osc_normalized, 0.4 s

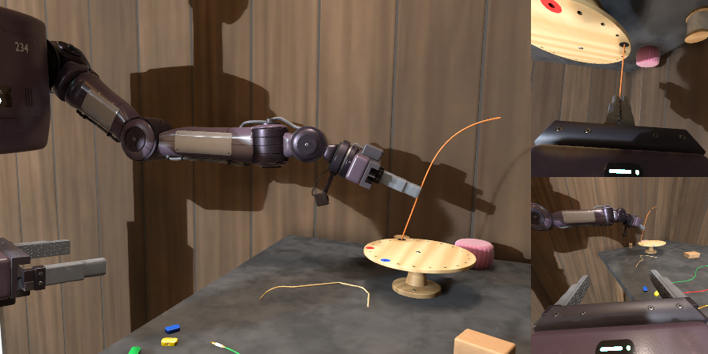R 430 -228 909, 55 83 -8, 83 -55 1, 110. L 875 136 960, 92 0 -38, 0 100 1, 2. Camera 819 -752 1101, -24 96 -14, 97 24 0

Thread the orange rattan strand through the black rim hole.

[0.000, 0.000, 0.000, 0.000, 0.000, 0.000, -1.00, 0.005, -0.009, -0.030, 0.008, 0.032, -0.014, 0.93]
